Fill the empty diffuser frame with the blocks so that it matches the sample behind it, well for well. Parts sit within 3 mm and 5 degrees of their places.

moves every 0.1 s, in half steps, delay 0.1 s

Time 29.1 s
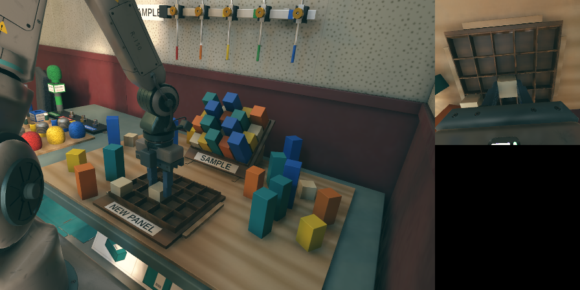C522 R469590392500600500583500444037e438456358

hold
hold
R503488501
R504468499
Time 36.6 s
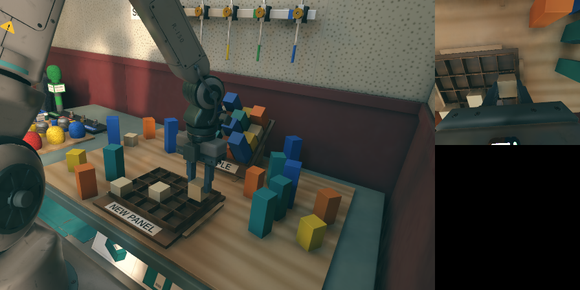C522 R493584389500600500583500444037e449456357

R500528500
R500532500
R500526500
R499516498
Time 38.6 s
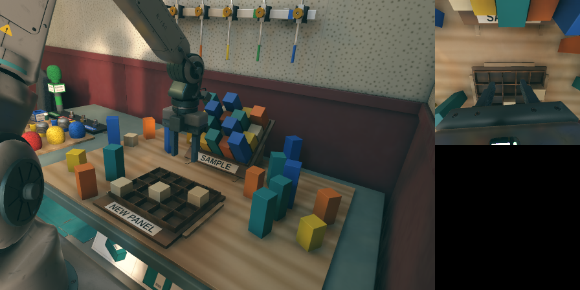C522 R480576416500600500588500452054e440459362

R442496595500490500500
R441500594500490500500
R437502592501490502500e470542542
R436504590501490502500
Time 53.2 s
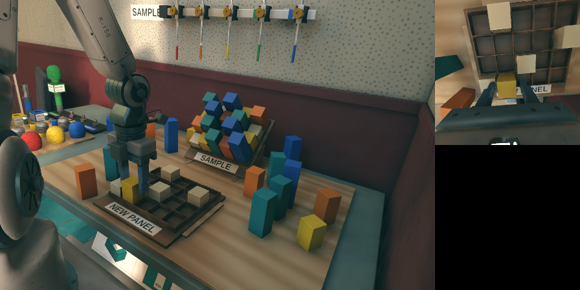C522 R455585389500600500583500444054e430451349

R523444494500504500500
R553438486500508500500
R582444478500512500500
R600456473500516500500
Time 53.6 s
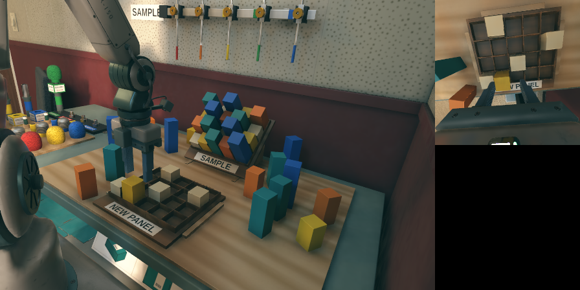C522 R460575387500600500581500442054e432447340

R608470470498518501500e527496494
R609478469497516499500e526502509
R609484472499516498500e528506517
R611486470502518499500e533510523
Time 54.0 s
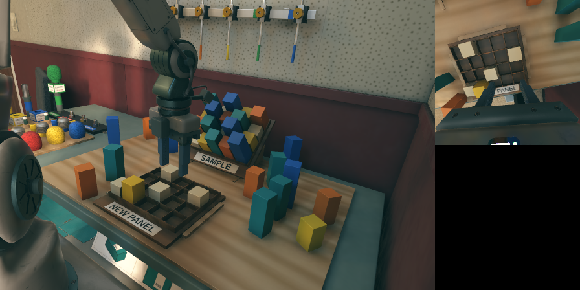C522 R482568382500600500574500433054e439446337

R612490469500518500500
R612494469499516498500
R612498469499516498500
R609502469500518500500
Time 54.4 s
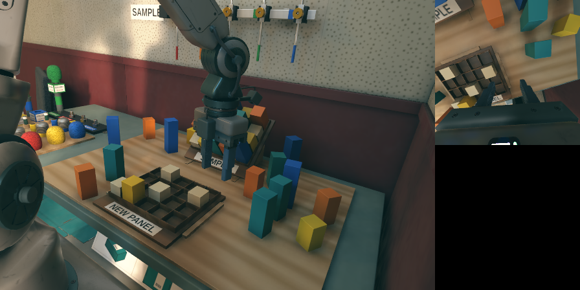C522 R505565375500600500565500424054e447448344

R611504471500518500500
R611508471499516498500
R611514471499516498500
R611520471501518497500e575546536
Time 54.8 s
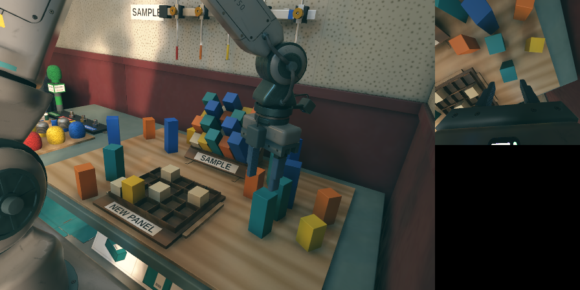C522 R529566369499600500555500416054e461455352

R602530472502516499500e576552533
R588540476500514500500e575552524
R565548482499510498500e563546518
R535548491e541534513
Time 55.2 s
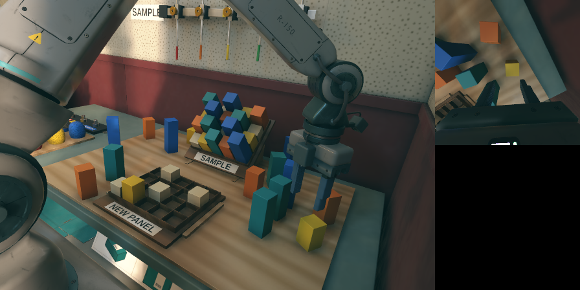C522 R550573363499600500544500410054e477465358

R511536498502502499500e520520508
R503518501
hold
hold
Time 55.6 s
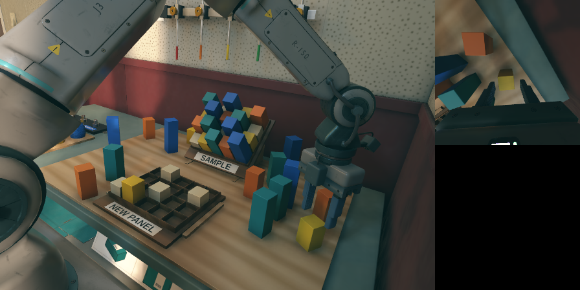C522 R555580362500600500542500409054e483471360

R498500501
hold
hold
R497512502
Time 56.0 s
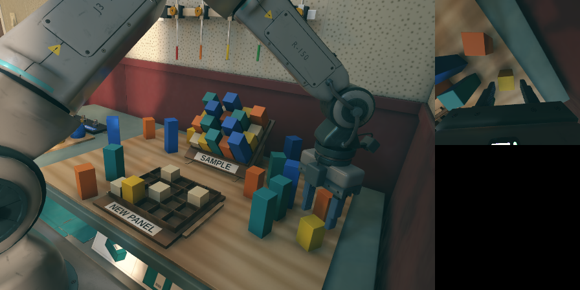C522 R555581362500600500542500409054e483471360

R493524505
R495530503
R498528501
R500518500
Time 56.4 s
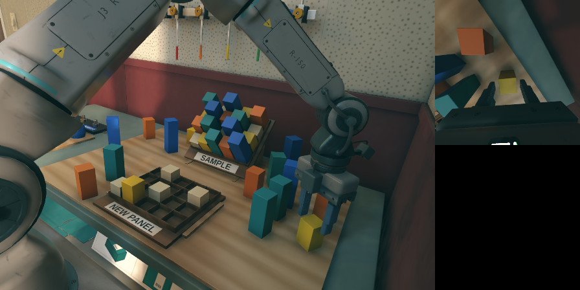C522 R554585363500600500542500409054e484472361

R500508500
hold
hold
R500500500500498500468
hold
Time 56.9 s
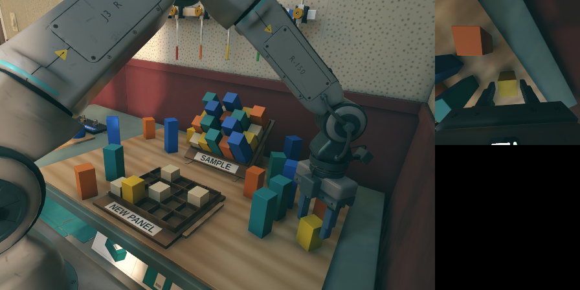C522 R554587363500600500542500409054e485473362

hold
hold
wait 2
R500476500
R497450499
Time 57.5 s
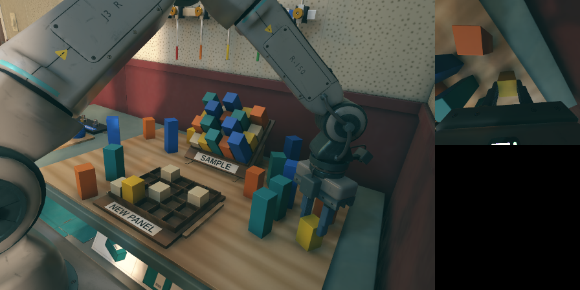C522 R554587363500600500543500410037e485473362

R489422502
R481406504500496500500
R467402508500492500500
R450408512500488500500e433450473
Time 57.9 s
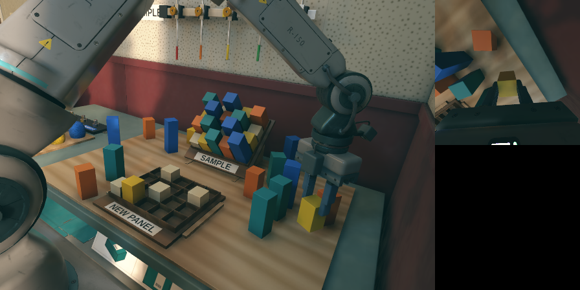C522 R552572363500600500544500410037e478466358

R432424517498484501500
R416442523498482501500
R405462524500480500500
R399480525500476500500
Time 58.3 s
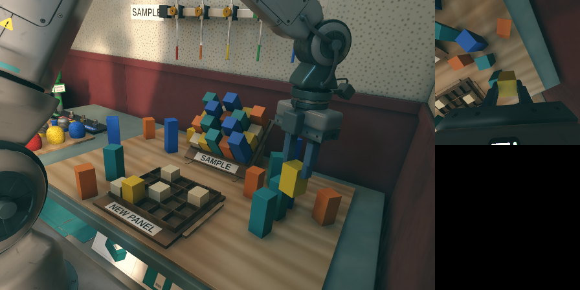C522 R539556367500600500553500415037e463455350

R397496527498476501500
R398508528499476503500
R400520527501476502500
R400528527500476500500
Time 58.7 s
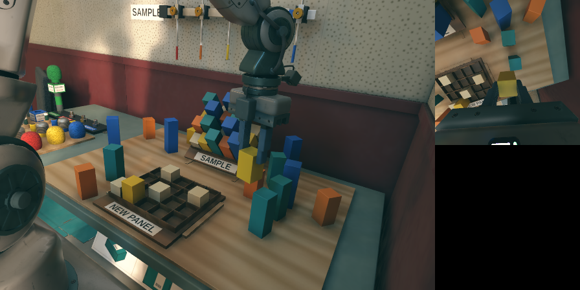C522 R514555373500600500569500427037e449446338

R402536526500478500500
R406540525500480500500
R421544522501482502500
R439544517501486502500e484506523
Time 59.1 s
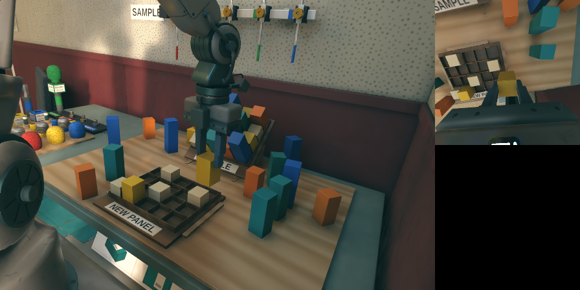C522 R496561378501600500578499438037e444445335

R465542509500492500500e490510531
R485536503500496500500e498512528
R497524499
R500510500
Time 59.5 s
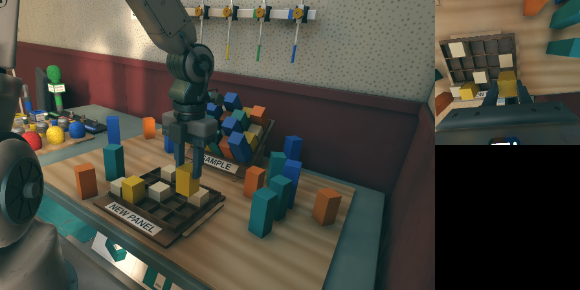C522 R487570380500600500583500444037e442447340

R500502500
hold
hold
R501524502
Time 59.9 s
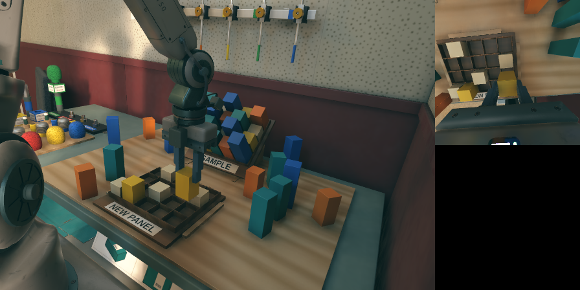C522 R487572380500600500583500444037e443447341

R501546502
R501550502
R500538500
R499530498
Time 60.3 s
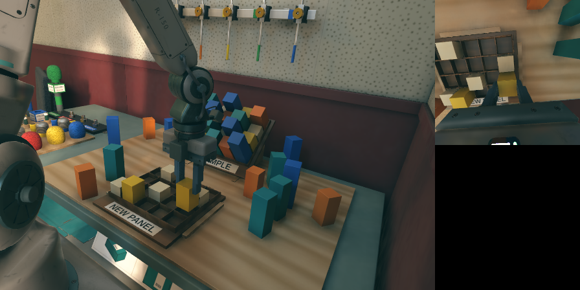C522 R487580380500600500583500444037e444450348

R499526498
R500516500
hold
hold
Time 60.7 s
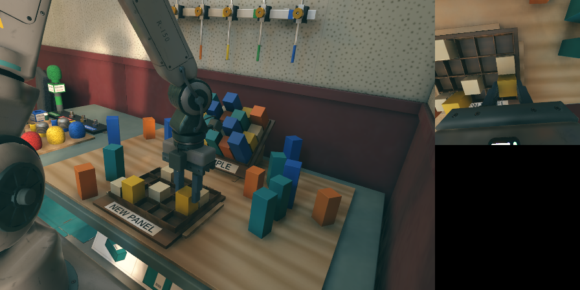C522 R487585380500600500583500444037e447452352

R500500500500500500517
hold
hold
hold
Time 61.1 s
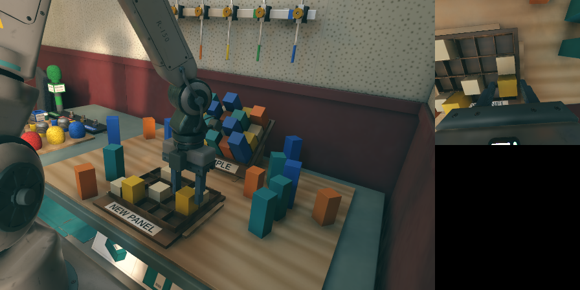C522 R487585380500600500583500444054e447453352

R500496500
R500478500
R496458508
R485448532503500498500
R473446560505500497500
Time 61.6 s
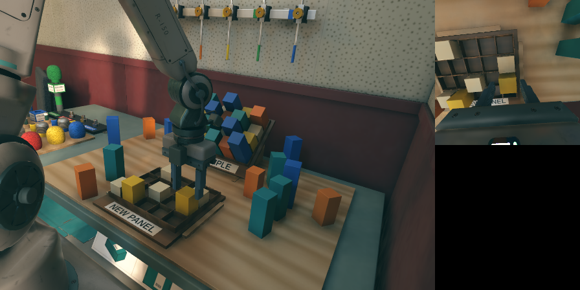C522 R487580381500600500583500444054e445451349

R464450582507500495500
R459454593507500495500
R461458599508500494500e463506513
R463462602508500494500e463510520
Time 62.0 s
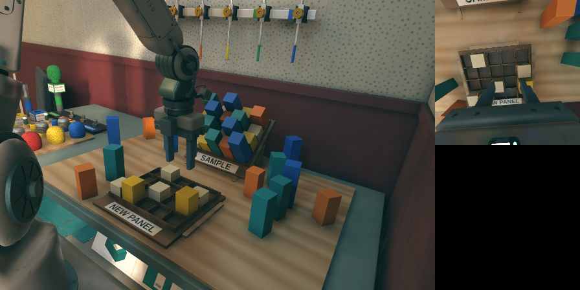C522 R480569396503600505583500444054e438449345

R465468604510500493500e469516529
R471470607510500493500e472520534
R477472608511500495500e475526541
R482476612511500495500
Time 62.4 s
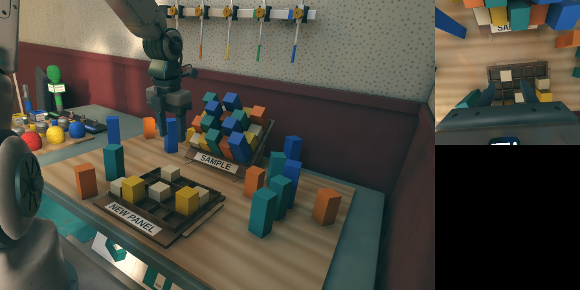C522 R473562418508599511583499444054e431452351

R490480613510500493500
R497482613510500493500
R505486613510500493500
R512490613510500493500
